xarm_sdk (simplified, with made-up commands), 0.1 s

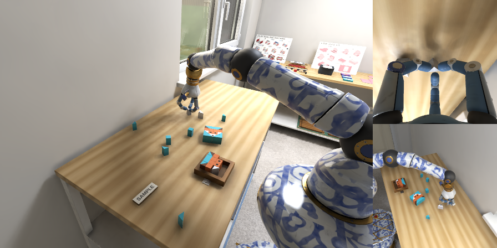R 657 -308 31, 10 -6 -99, 92 -38 11, 16, tips 0 -16 133, 14 8 133, -13 8 133. Base. Camera 247 479 489, 40 -75 -52, -87 -50 5
arm.set_servo_cartesian([656.7, -307.6, 31.0, 173.5, 0.8, 67.5])
arm.set_gripper_position(95)
arm.move_thumb(0.0, -16.3, 132.7)
arm.move_index(13.9, 7.6, 133.2)
arm.move_middle(-13.4, 8.0, 133.0)
base.move(0.0, 0.0, 0.0)

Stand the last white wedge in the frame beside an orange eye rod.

arm.set_servo_cartesian([656.8, -307.6, 24.7, 173.4, 0.8, 67.5])
arm.set_gripper_position(41)
arm.move_thumb(0.0, -12.3, 132.7)
arm.move_index(8.9, 4.6, 133.2)
arm.move_middle(-8.4, 5.0, 133.0)
